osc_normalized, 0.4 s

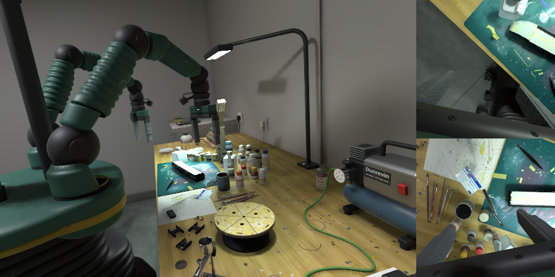R 547 -120 957, -1 -1 -100, -2 100 -1, 107. L 480 289 951, 0 0 -100, 0 -100 0, 110. Base. Camera -64 -811 1162, 65 73 -21, 72 -68 -11

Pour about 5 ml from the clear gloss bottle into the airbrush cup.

[0.119, -0.266, -0.067, -0.193, 0.088, 0.407, -0.31, 0.000, 0.000, 0.000, 0.000, 0.000, 0.000, -1.00, 0.000, 0.000, 0.000]
